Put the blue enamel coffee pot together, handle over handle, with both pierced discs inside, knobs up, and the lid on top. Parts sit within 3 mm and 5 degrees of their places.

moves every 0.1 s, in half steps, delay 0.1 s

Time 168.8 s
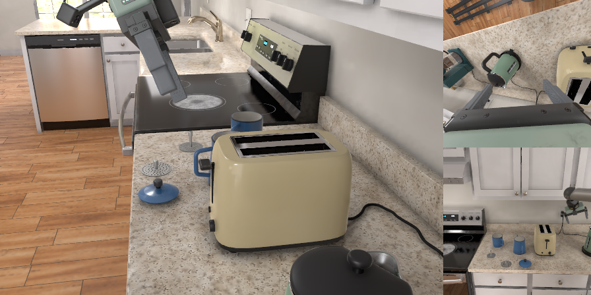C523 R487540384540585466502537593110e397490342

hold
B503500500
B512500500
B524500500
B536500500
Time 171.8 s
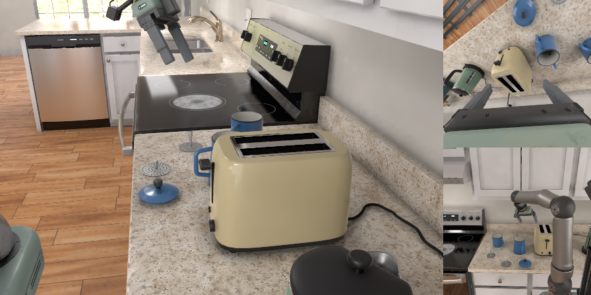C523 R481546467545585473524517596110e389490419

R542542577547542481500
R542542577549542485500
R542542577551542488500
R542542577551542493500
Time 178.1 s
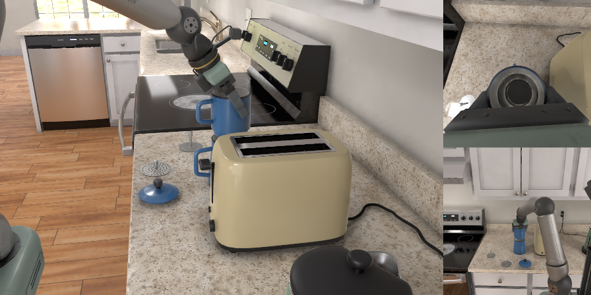C523 R511579490550585518534500406093e407496439

R500534500
R501528502
R500518500
hold
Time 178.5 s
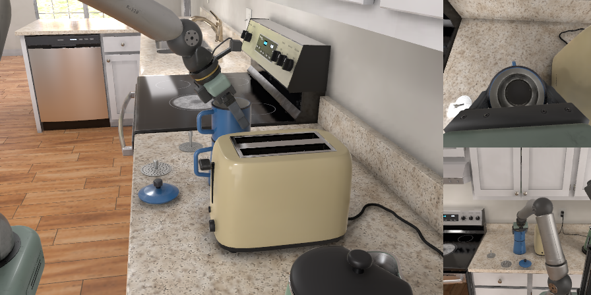C523 R511586490550585518534500406093e409497441

hold
hold
R498502501500500500517
hold
hold
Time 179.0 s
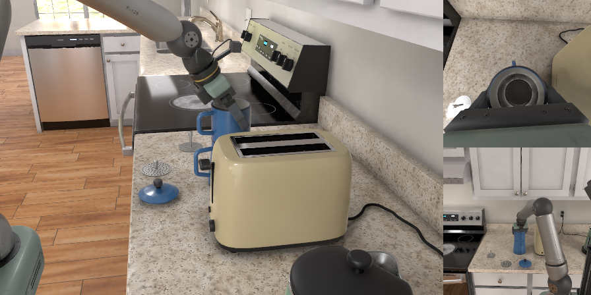C523 R511586490550585518534500406094e409498441

hold
hold
hold
R500480500
R500456500
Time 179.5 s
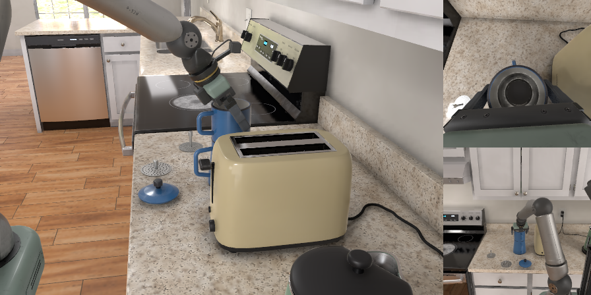C523 R511586490550585518534500406110e409498441

R501436502499496503500
R501424506498492505500
R502424520498488505500
R502436533498486505486
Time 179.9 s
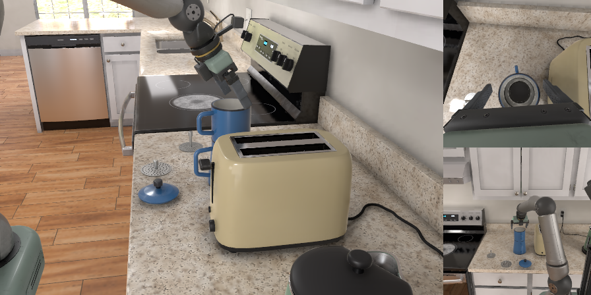C523 R511571491547586520538500408110e407496438

R503458548497486506500e522510511
R500480564497486506477
R494504576497484506500
R485526586497482506487
